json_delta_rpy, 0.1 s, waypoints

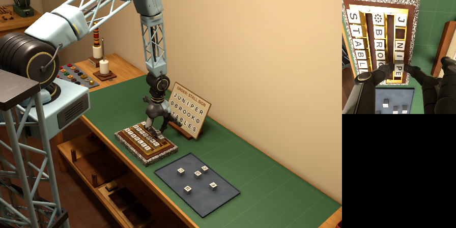R 632 -134 81, 3 -2 -100, 91 -41 4, 20, tips 0 -23 176, 30 111 167, 0 21 178, -30 115 165. Camera -579 -743 1094, 76 34 -56, 44 -90 5

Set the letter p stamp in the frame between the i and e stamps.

{"arm": {"position": {"x": -1.2, "y": 0.5, "z": -14.5}, "rotation": {"roll": -0.1, "pitch": -0.1, "yaw": -0.8}, "grip": 0.04, "thumb": {"thumb_x": 0.0, "thumb_y": 3.4, "thumb_z": -0.9}, "index": {"index_x": 0.0, "index_y": 0.1, "index_z": -0.1}, "middle": {"middle_x": 0.0, "middle_y": -4.5, "middle_z": -1.3}, "ring": {"ring_x": 0.0, "ring_y": 1.7, "ring_z": -1.4}}}
